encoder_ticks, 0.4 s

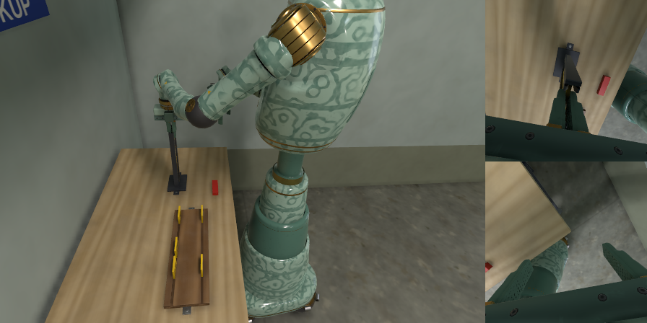R joints 7 -2 12 92 135 121 127, 374 -293 946, 0 0 -100, 0 -100 0, 110. L joints 44 7 -54 68 74 -113 15, 468 62 1013, 0 0 -100, -92 -39 0, 5. Torso joints 568. Base. Camera -42 914 1574, 20 -79 -58, -96 -28 5
2133,2024,2180,3091,3585,3426,3490,110,2546,2123,1434,2825,2892,766,2214,5,568,0,0,2048

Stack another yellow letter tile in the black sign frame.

2133,2024,2180,3091,3585,3426,3490,110,2533,2110,1421,2765,2837,852,2153,0,568,0,0,2048
